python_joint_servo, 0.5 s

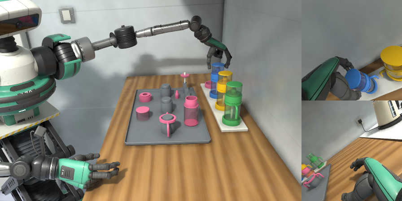R joints 66 48 -77 105 -136 10 -81, 547 27 46, -2 94 -34, 100 3 0, 74, tips 15 2 124, 24 91 125, 6 91 125, -10 40 66, -22 39 60. L joints 129 72 -112 49 79 -64 24, 533 720 167, 1 0 -100, -69 -72 -1, 63, tips 15 -7 125, 24 -86 126, 6 -86 125, -10 -42 58, -22 -41 53. Torso joints 199. Base. Camera 1083 -321 516, -63 66 -41, 74 67 -5
right.servo_j([1.158, 0.838, -1.345, 1.841, -2.371, 0.172, -1.411])
right.gripper.move(0.074)
right.move_thumb(0.015, 0.002, 0.124)
right.move_index(0.024, 0.091, 0.125)
right.move_middle(0.006, 0.091, 0.125)
right.move_ring(-0.010, 0.040, 0.066)
right.move_little(-0.022, 0.039, 0.060)
left.servo_j([2.246, 1.263, -1.959, 0.853, 1.379, -1.124, 0.412])
left.gripper.move(0.063)
left.move_thumb(0.015, -0.007, 0.125)
left.move_index(0.024, -0.086, 0.126)
left.move_middle(0.006, -0.086, 0.125)
left.move_ring(-0.010, -0.042, 0.058)
left.move_little(-0.022, -0.041, 0.053)
torso.move(0.199)
base.move(0.000, 0.000, 0.000)

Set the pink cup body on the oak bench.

right.move_index(0.024, 0.090, 0.125)
right.move_little(-0.021, 0.039, 0.060)
left.servo_j([2.292, 1.236, -1.918, 0.831, 1.367, -1.194, 0.361])
left.gripper.move(0.060)
left.move_thumb(0.015, -0.010, 0.125)
left.move_index(0.024, -0.084, 0.126)
left.move_middle(0.006, -0.083, 0.125)
left.move_ring(-0.010, -0.040, 0.066)
left.move_little(-0.021, -0.039, 0.060)
